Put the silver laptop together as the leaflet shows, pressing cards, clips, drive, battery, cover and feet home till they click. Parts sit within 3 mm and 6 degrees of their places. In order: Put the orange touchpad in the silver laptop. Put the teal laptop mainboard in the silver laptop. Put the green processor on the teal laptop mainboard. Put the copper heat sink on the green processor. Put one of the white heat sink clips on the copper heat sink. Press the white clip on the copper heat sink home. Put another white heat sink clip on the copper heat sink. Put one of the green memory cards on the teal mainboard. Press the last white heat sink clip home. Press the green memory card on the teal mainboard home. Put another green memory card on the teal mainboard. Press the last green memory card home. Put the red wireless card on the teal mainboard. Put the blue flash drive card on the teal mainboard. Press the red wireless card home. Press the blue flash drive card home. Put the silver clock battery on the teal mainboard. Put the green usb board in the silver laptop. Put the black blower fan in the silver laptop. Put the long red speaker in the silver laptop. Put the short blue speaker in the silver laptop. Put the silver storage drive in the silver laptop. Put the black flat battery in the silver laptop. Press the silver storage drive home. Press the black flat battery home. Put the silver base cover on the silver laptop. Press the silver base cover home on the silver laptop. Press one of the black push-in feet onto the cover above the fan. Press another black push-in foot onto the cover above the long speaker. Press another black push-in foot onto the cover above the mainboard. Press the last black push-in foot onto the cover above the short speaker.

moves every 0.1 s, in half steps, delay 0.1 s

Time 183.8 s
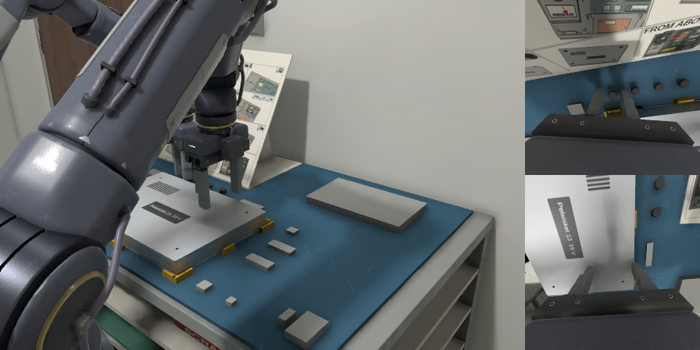C523 R483596444500600500567500574069e493500376 L457606497500600500555500416030e411504450

hold
hold
hold
hold
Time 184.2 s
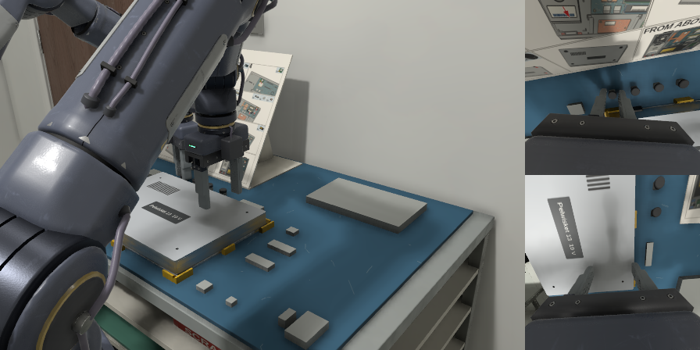C523 R483596444500600500567500574069e493500376 L457606497500600500555500416015e411504450

hold
hold
L499478497
L499458497
L497442491
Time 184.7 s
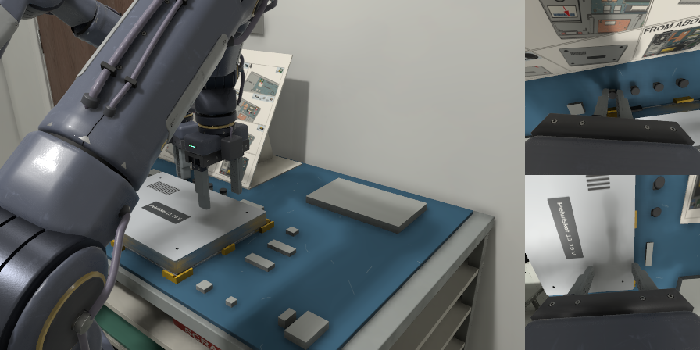C523 R483596445500600500567500574069e493500376 L457605497500600500555500416014e411503450

L488442477
L471458451
L455484429
L455498429
